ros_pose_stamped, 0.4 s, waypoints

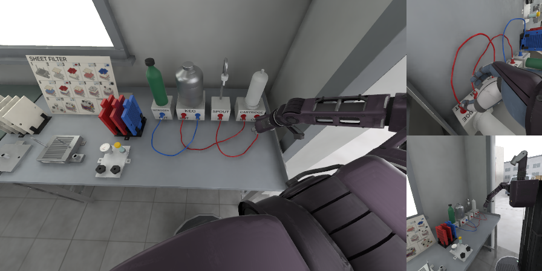R 374 -417 963, 34 -55 -76, 29 83 -47, 42, tips 13 12 104, 20 66 105, 6 66 105, -8 34 55, -18 33 50. Base. Head -22 56. Camera 116 -30 1483, 51 -21 -83, -38 -93 0
pose: {position: {x: 0.3739, y: -0.4171, z: 0.9626}, orientation: {x: 0.094, y: 0.935, z: -0.274, w: 0.207}}
gripper: {position: 0.0415}
thumb: {thumb_x: 0.0128, thumb_y: 0.0122, thumb_z: 0.1044}
index: {index_x: 0.0198, index_y: 0.0663, index_z: 0.1052}
middle: {middle_x: 0.0057, middle_y: 0.0663, middle_z: 0.1053}
ring: {ring_x: -0.0083, ring_y: 0.0336, ring_z: 0.0552}
little: {little_x: -0.0179, little_y: 0.0326, little_z: 0.0502}
base: {forward: 0.0000, left: 0.0000, turn_left: 0.000}
head: {pan: -0.386, tilt: 0.982}

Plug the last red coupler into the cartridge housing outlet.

finished: true
